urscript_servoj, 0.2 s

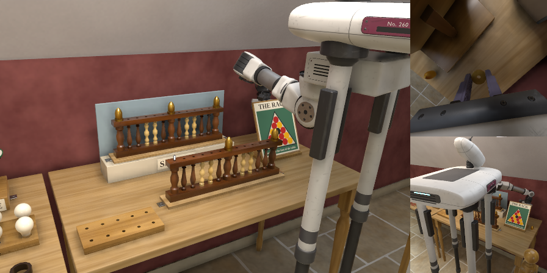R joints 5 104 117 69 61 82 159, 719 -335 97, -15 15 -98, 71 71 0, 31. Torso joints 629. Base. Camera -283 897 635, 70 -61 -36, -65 -76 3
servoj([0.0919, 1.8134, 2.0443, 1.2090, 1.0726, 1.4342, 2.7746])
rq_move(184)
set_torso([0.629])
set_base([0.000, 0.000, 0.0000])

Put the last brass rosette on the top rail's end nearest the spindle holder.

servoj([0.0582, 1.8629, 2.0048, 1.2069, 1.0632, 1.4829, 2.8129])
rq_move(255)
set_base([0.000, 0.000, -0.0002])
